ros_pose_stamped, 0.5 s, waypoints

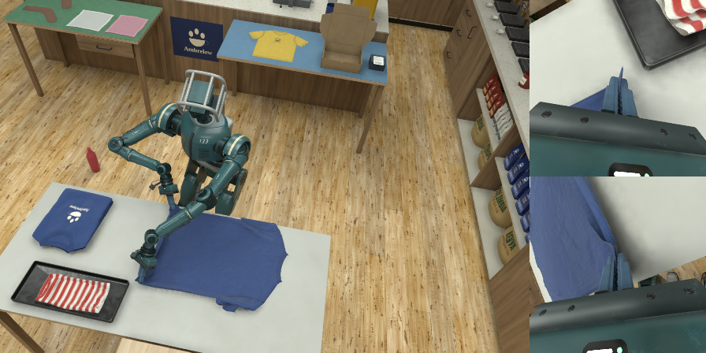R 346 3 840, 42 52 -75, 1 -82 -57, 3. L 752 148 844, 65 12 -75, -20 -93 -31, 3. Base. Camera 1291 988 2618, -59 -29 -75, -51 86 7
right_pose: {position: {x: 0.3455, y: 0.0034, z: 0.8396}, orientation: {x: -0.932, y: 0.059, z: -0.206, w: 0.291}}
right_gripper: {position: 0.0030}
left_pose: {position: {x: 0.7517, y: 0.1481, z: 0.8444}, orientation: {x: -0.925, y: 0.148, z: -0.330, w: 0.116}}
left_gripper: {position: 0.0028}
base: {forward: 0.0000, left: 0.0000, turn_left: 0.000}

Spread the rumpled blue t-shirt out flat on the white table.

right_pose: {position: {x: 0.3457, y: -0.0019, z: 0.8356}, orientation: {x: -0.911, y: 0.189, z: -0.184, w: 0.317}}
right_gripper: {position: 0.0052}
left_pose: {position: {x: 0.7531, y: 0.1453, z: 0.8403}, orientation: {x: -0.909, y: 0.209, z: -0.327, w: 0.154}}
left_gripper: {position: 0.0000}
base: {forward: 0.0001, left: -0.0001, turn_left: 0.000}
